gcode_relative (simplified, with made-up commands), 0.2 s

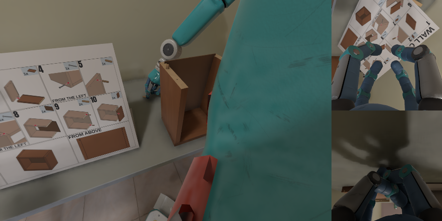R 408 -419 10, 32 35 -88, -11 94 33, 0, tips 0 24 83, -12 0 99, 0 15 127, -8 0 123. L 441 128 341, 38 -44 -82, 76 65 0, 23, tips 0 18 123, 18 0 123, 0 -18 123, -18 0 123. Base. Head -60 45. Camera 117 -70 354, 36 -61 -71, -86 -51 0

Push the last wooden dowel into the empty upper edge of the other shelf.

T1 G91 G1 X-6.1 Y-6.5 Z0.1 A0.0 B0.0 C0.0 S0.5
T2 G91 G1 X0.0 Y0.0 Z0.0 A0.0 B0.0 C0.0 S23.4
